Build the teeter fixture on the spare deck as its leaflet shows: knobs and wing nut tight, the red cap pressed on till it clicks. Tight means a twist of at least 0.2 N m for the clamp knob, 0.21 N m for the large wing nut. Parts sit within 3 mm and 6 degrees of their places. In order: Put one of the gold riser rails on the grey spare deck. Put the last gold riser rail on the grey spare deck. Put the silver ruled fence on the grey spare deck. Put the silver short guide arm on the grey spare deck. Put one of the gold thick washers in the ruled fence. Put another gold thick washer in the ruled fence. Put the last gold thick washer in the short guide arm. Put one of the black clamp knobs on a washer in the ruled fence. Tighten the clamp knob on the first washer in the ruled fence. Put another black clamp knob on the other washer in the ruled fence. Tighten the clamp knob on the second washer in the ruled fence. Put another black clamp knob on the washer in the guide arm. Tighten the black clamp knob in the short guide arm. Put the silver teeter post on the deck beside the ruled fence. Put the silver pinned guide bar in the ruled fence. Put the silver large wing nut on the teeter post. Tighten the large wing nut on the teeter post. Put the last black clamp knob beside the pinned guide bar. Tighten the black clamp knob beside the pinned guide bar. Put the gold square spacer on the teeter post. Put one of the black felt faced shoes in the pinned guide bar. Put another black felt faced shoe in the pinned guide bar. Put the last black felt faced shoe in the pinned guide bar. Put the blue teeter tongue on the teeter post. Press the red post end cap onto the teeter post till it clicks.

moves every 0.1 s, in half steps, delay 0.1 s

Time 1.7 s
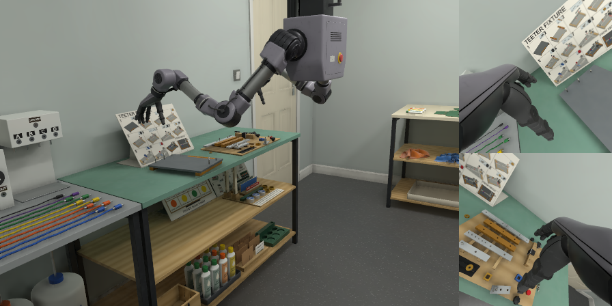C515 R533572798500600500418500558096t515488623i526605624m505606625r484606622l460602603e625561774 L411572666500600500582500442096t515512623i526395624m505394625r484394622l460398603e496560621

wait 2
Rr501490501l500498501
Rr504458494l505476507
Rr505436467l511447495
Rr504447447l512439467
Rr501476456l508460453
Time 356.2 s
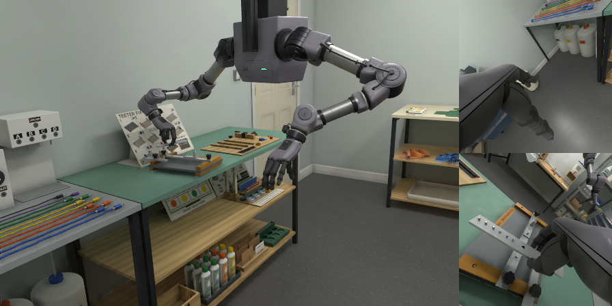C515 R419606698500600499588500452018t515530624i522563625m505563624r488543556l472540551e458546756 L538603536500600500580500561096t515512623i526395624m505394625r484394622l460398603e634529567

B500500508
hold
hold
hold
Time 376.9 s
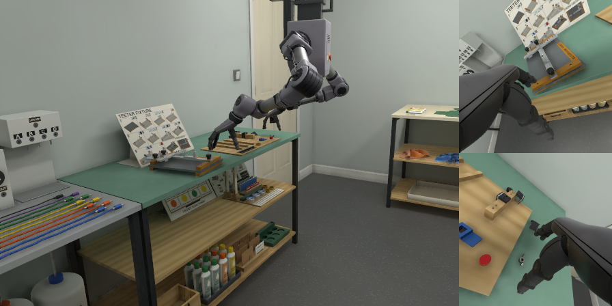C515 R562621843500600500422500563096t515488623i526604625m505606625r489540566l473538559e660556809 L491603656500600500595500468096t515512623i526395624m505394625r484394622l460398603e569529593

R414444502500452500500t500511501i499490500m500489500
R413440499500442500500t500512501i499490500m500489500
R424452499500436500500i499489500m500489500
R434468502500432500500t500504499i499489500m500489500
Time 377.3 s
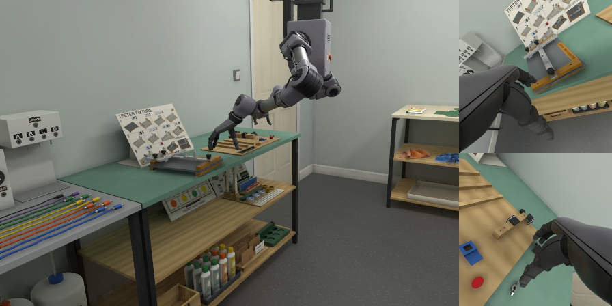C515 R546610843500600500406500534077t515499625i525591626m505592626r489540566l473538559e649557821 L490603656500600500595500468096t515512623i526395624m505394625r484394622l460398603e569529593

R452484501498428499500t500501498i499489500m500489500
R474494500497428501500t500504499i499490500m500489500
R501498503497430501500t500508500i499489500m500489500
R523500503498430499500t500510500i499489500m500488500
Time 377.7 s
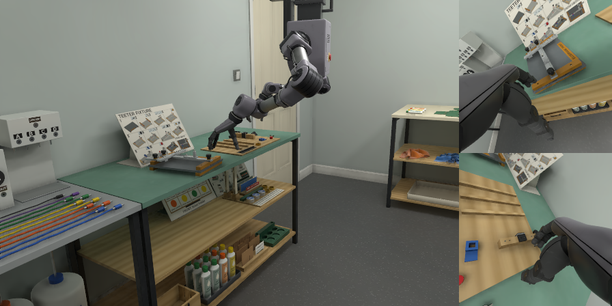C515 R535606843500600500402500482058t515505625i523578626m505579626r489540566l473538559e639553834 L490603656500600500595500468096t515512623i526395624m505394625r484394622l460398603e569529593

R545500502500430500500t500511500i499494500m500489500
R565502502498432499500t500511500i499494500m500494500
R579502504498438499500t500511500m500496500
R582502503498446499500t500511500
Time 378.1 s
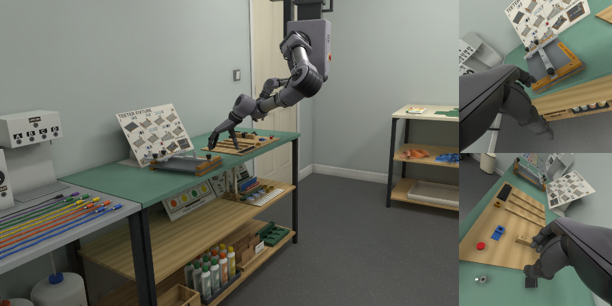C515 R544606843500600501424500435034t515517625i522568626m505566626r489540566l473538559e638537847 L490603656500600500595500468096t515512623i526395624m505394625r484394622l460398603e569529593

R572500501499458497500t500502499i500497499m500498499
R554500502499470497500t500506498i500496498m500496498r500501498l500500498
R532500501499482497500t500502500i500500499m500501500r500501500l500500501
Rt500501500i500501500m500501500l500500501
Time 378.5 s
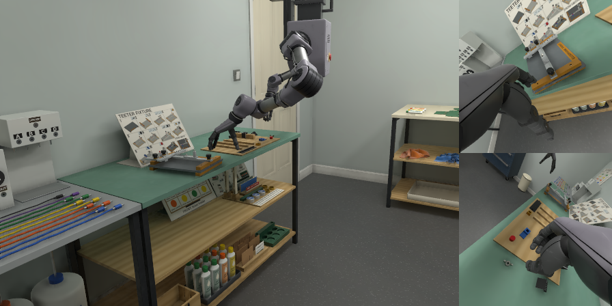C515 R558606843500600501449500414022t515525624i522563625m505563625r489540566l473538559e636515857 L490603656500600500595500468096t515512623i526395624m505394625r484394622l460398603e569529593

Rt500503500i500499501m500499500r500500499l500500499
Rt500507499i500497500m500496499r500500497
hold
Rt500499501i500502500m500503501r500499502l500500501
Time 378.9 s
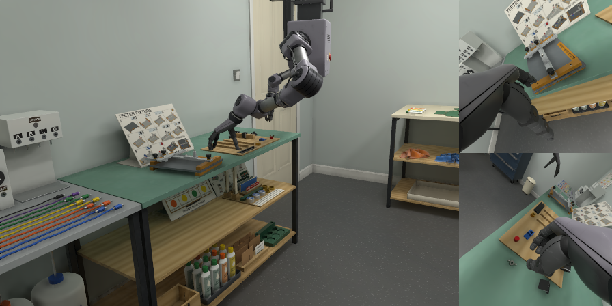C515 R559606843501600500451500413017t515530624i522562625m505562624r489541564l473538558e636514857 L490603656500600500595500468096t515512623i526395624m505394625r484394622l460398603e569529593

R504520500m500504501l500500502
R508552497t500496501
R510576491
R508582491
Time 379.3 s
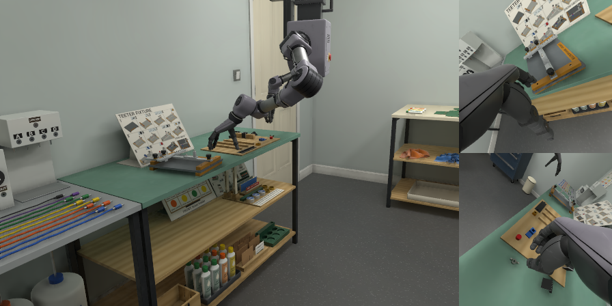C515 R560611843501600500451500413019t515530624i522564625m505564625r489540566l473538559e639525853 L490603656500600500595500468096t515512623i526395624m505394625r484394622l460398603e569529593

R507576494
R506564496
R503550497
R500534500
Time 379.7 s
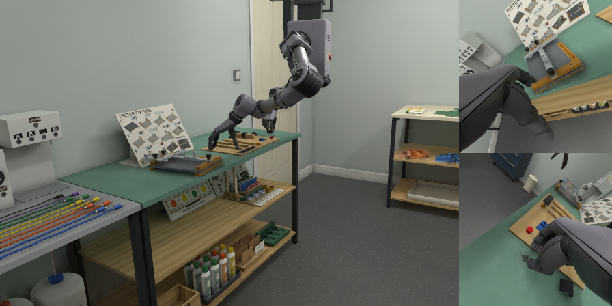C515 R562627842501600499451500413020t515529624i522564625m505564625r489540566l473538560e640547839 L490603656500600500595500468096t515512623i526395624m505394625r484394622l460398603e569529593

R500522500
R500510500
hold
hold
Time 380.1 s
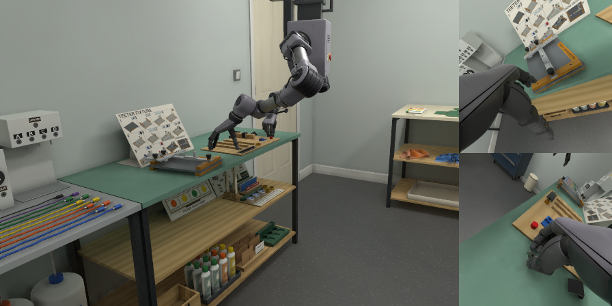C515 R562632842501600500451500413019t515530624i522564625m505564625r489540566l473538560e639552835 L490603656500600500595500468096t515512623i526395624m505394625r484394622l460398603e569529593

hold
Rt500503500i500498500m500497500
Rt500505500i500496500m500495500
hold
Rt500505500i500496500m500495500
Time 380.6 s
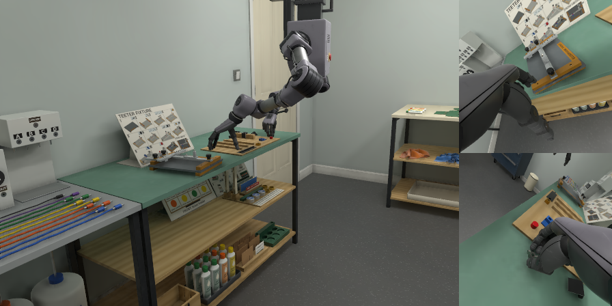C515 R562632842501600500451501413016t515531624i522562625m505562625r489540566l473538560e639552835 L490603656500600500595500468096t515512623i526395624m505394625r484394622l460398603e569529593

Rt500505500i500496500m500495500
Rt500506500i500496500m500495500
Rt500507499i500495500m500495500
Rt500502499i500501500m500495500
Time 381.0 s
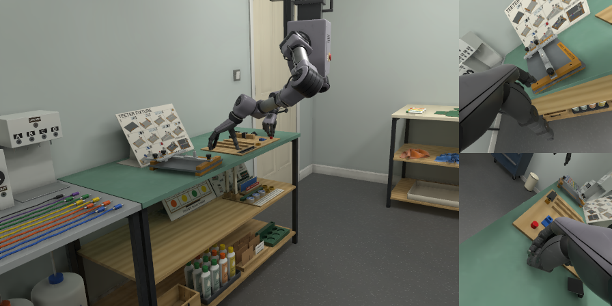C515 R562632842501600501451501413009t515533625i521558625m505556625r489540566l473538560e639552835 L491603656500600500595500468096t515512623i526395624m505394625r484394622l460398603e569529593

Rt500507498i500498499m500499499
Rt500511497i500496499m500498498r500501498l500500498
Rt501513497i500495499m500498498r500500497
Rl500500497
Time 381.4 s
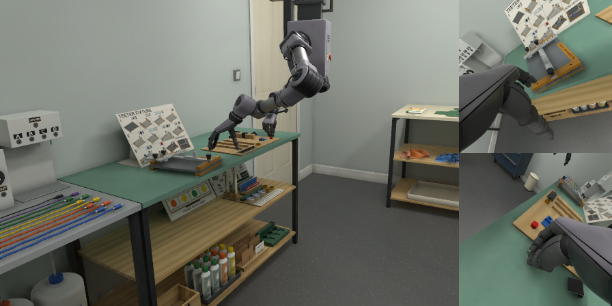C515 R562632842501600501451501413007t515534625i521558625m505555625r489540566l473538559e639552835 L491603656500600500595500468096t515512623i526395624m505394625r484394622l460398603e569529593

R499486497499498502500t501511497i500495498m500496498r500500497
R500456496499496502500r500500497l500500498
R501428494500484500500i499494498l500500498
R500414491498468499500r500500497l500500498
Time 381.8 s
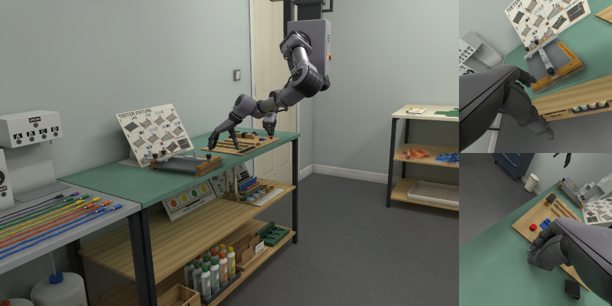C515 R562628841500600500452500412006t515535625i521558626m505555625r489540562l473538556e640548838 L490603656500600500595500468096t515512623i526395624m505394625r484394622l460398603e569529593

R496414485498458499500
R496418483499454497500r500501497l500501498
R498438484501454498500
R497468486500458500500
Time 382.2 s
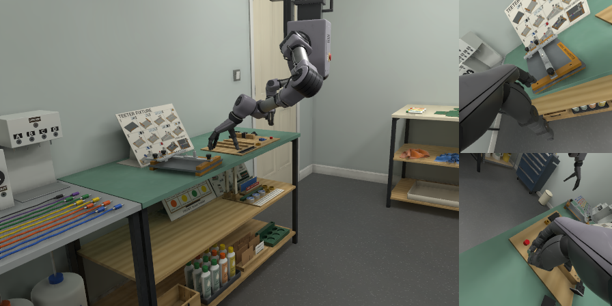C515 R562610839501600501479501402006t515536625i521558626m505555625r489540559l473538554e638536848 L490603656500600500595500468096t515512623i526395624m505394625r484394622l460398603e569529593

R497492486498464499500r500501498l500501498
R497500488499468497500
R499500493501478498500
Rt502510497i499493497r500502499l500501499
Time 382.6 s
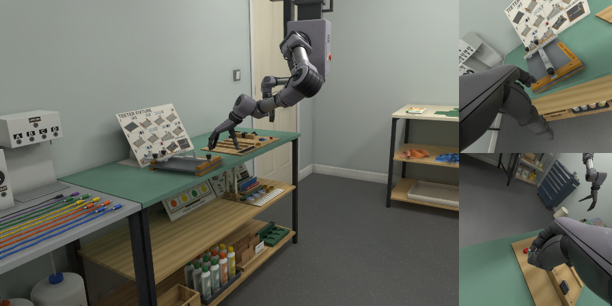C515 R561606836501600501507501400006t515536625i521558626m505555625r488542556l472539552e633545844 L490603656500600500595500468096t515512623i526395624m505394625r484394622l460398603e569529593

Rt502509498i499494498m500497499r500501500
Rt502507498r500500501
Rr500499502l500500501
Rt501508498l500499502 B500501500
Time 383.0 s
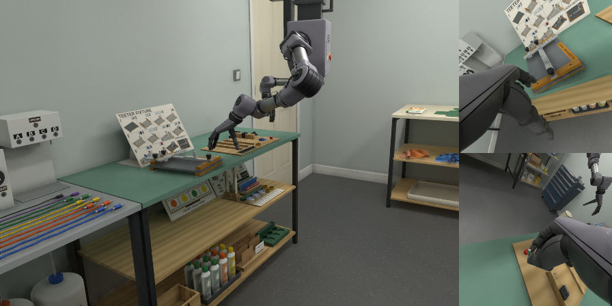C515 R561606836501600501511501401006t516535625i521558626m505555625r488543556l472540551e632546843 L490603656500600500595500468096t515512623i526395624m505394625r484394622l460398603e569529593

Rm500498499 B502505500
B504511500
B507516500
Rt500509497 B509522500
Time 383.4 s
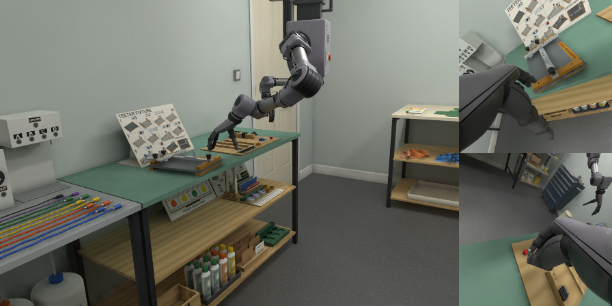C515 R560606834501600501511501401006t516535625i521558626m505555625r488542557l472539553e631546841 L489603655500600500595500468096t515512623i526395624m505394625r484394622l460398603e568529591

R498500499 B511527500
Rm500497499 B513533500
B515537500
B517542500
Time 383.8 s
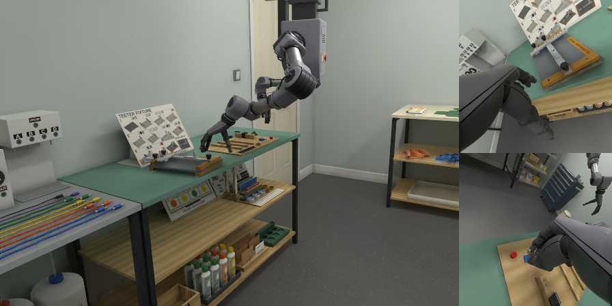C515 R552606825501600501510501401006t515535625i521558626m505555625r488542557l472539553e623547832 L481603645500600500595500468096t515512623i526395624m505394625r484394622l460398603e560529582

B518546500
B520550500
B522554500
B523557500
